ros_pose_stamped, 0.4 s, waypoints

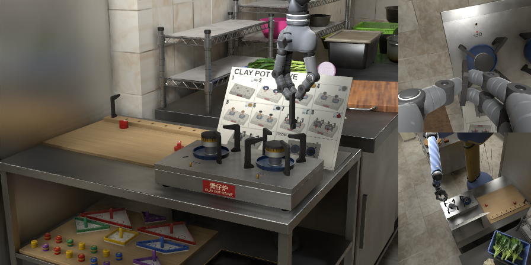R 277 -1101 1071, -1 1 -100, 66 75 0, 2, tips 0 -13 176, 15 12 177, -15 11 178. Base. Camera -1323 -909 1450, 96 4 -29, 4 -100 -2
pose: {position: {x: 0.2774, y: -1.1011, z: 1.0710}, orientation: {x: -0.351, y: -0.936, z: -0.001, w: 0.003}}
gripper: {position: 0.0020}
thumb: {thumb_x: 0.0000, thumb_y: -0.0128, thumb_z: 0.1757}
index: {index_x: 0.0152, index_y: 0.0123, index_z: 0.1773}
middle: {middle_x: -0.0152, middle_y: 0.0109, middle_z: 0.1781}
base: {forward: 0.0000, left: 0.0000, turn_left: 0.000}

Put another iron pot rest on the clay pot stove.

pose: {position: {x: 0.3231, y: -1.0441, z: 1.0708}, orientation: {x: -0.522, y: -0.853, z: 0.002, w: 0.002}}
gripper: {position: 0.0000}
thumb: {thumb_x: 0.0000, thumb_y: 0.0037, thumb_z: 0.1682}
index: {index_x: 0.0152, index_y: -0.0044, index_z: 0.1689}
middle: {middle_x: -0.0152, middle_y: -0.0089, middle_z: 0.1683}
